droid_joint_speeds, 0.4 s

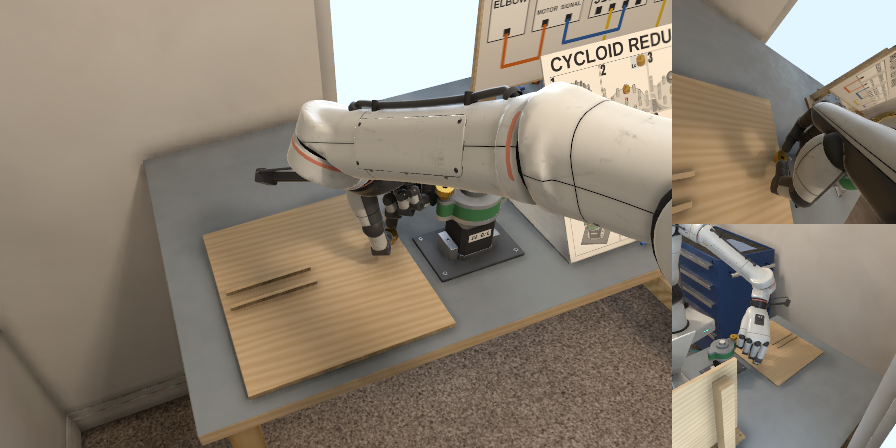R joints -8 13 103 -64 71 56, 621 -58 29, -15 -13 -98, 63 -78 1, 7, tips 24 45 155, 26 84 157, 9 62 93, -14 58 83, -31 58 75. Torso joints 300. Camera 107 315 635, 65 -35 -67, -53 -85 -7

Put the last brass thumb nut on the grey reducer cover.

[0.11, -0.04, -0.27, 0.13, -0.01, -0.54, 1.00, 0.000, 0.003, -0.001, 0.000, 0.000, 0.000, 0.000, 0.003, -0.006, -0.002, 0.006, -0.005, -0.002, 0.004, -0.005, 0.000]
